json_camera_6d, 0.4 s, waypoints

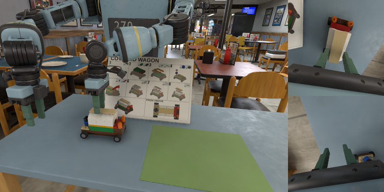R -352 73 559, -3 93 37, 13 -36 92, 40. L -167 44 645, -4 93 36, -12 36 -93, 41. Base. Camera 401, 2 -93 -37
{"right": {"position": [-0.352, 0.073, 0.559], "rotation": [-0.991, -0.078, 0.111, 0.132, -0.360, 0.923], "gripper": 0.040}, "left": {"position": [-0.167, 0.044, 0.645], "rotation": [0.992, 0.079, -0.101, -0.123, 0.357, -0.926], "gripper": 0.041}, "base": [0.000, 0.000, 0.000]}

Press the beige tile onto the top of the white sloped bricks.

{"right": {"position": [-0.352, 0.074, 0.559], "rotation": [-0.992, -0.066, 0.108, 0.124, -0.367, 0.922], "gripper": 0.040}, "left": {"position": [-0.175, 0.046, 0.644], "rotation": [0.993, 0.065, -0.103, -0.120, 0.358, -0.926], "gripper": 0.041}, "base": [0.000, 0.000, 0.000]}
